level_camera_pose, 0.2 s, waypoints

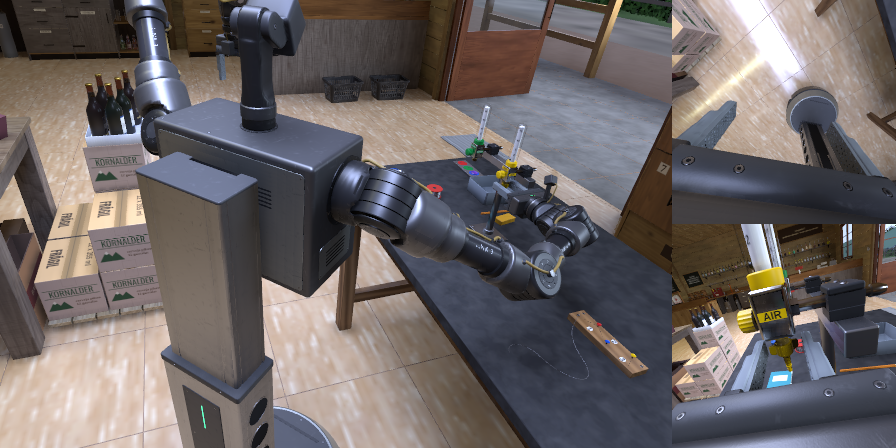R 523 587 1158, -36 0 93, 93 0 36, 41. L -273 386 1369, 0 100 0, 86 0 -50, 110. Base. Camera 820, 3 54 84, 100 -6 0
R631647539464500593593500536041 L432596592500600500586500450110 B500500500

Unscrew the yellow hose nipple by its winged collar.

R631647539452500588588500548041
